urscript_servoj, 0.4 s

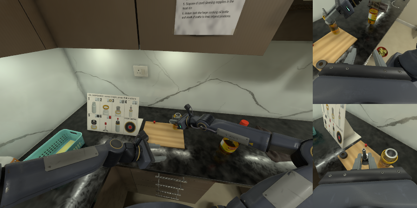R joints 56 38 73 112 120 -17 1, 544 -133 187, 63 56 -54, 66 -75 1, 18. L joints -13 1 16 136 61 21 84, 316 -32 210, 29 -76 -58, -93 -37 2, 52. Torso joints 510. Base. Camera 59 -4 679, 80 -3 -59, -4 -100 0
servoj([0.9801, 0.6703, 1.2696, 1.9624, 2.0941, -0.2956, 0.0098]) # right
rq_move(214) # right
servoj([-0.2333, 0.0203, 0.2773, 2.3799, 1.0624, 0.3585, 1.4614]) # left
rq_move(134) # left
set_torso([0.510])
set_base([0.000, 0.000, 0.0000])

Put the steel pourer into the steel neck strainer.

servoj([1.1842, 0.8038, 1.4835, 1.8427, 2.1786, -0.5073, -0.2077]) # right
rq_move(223) # right
servoj([-0.2334, 0.0215, 0.2774, 2.3790, 1.0613, 0.3570, 1.4624]) # left
